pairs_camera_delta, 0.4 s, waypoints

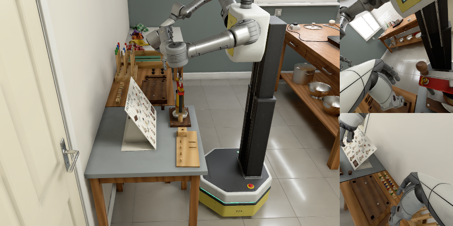R -27 -537 2149, 1 86 51, -90 23 -37, 20, tips 16 26 122, 17 76 123, 7 47 80, -11 43 71. L -6 -291 1857, 2 86 51, -67 39 -64, 41, tips 14 -22 134, 26 -79 136, 6 -79 135, -11 -44 71. Base. Camera 1007, 0 -86 -51

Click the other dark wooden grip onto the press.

R: position x=+0 y=+0 z=-1 grip=+1 thumb thumb_x=+0 thumb_y=+0 thumb_z=+0 index index_x=+0 index_y=+1 index_z=+0 middle middle_x=+0 middle_y=+0 middle_z=+0 ring ring_x=+0 ring_y=+0 ring_z=+0 | L: position x=-32 y=+144 z=+83 rotation rx=+0.0 ry=-10.0 rz=-5.1 grip=-1 thumb thumb_x=+0 thumb_y=+1 thumb_z=+0 index index_x=+0 index_y=+0 index_z=+0 middle middle_x=+0 middle_y=+0 middle_z=+0 ring ring_x=+0 ring_y=+0 ring_z=+0 | base forward=+0 left=+0 turn_left=+0.0
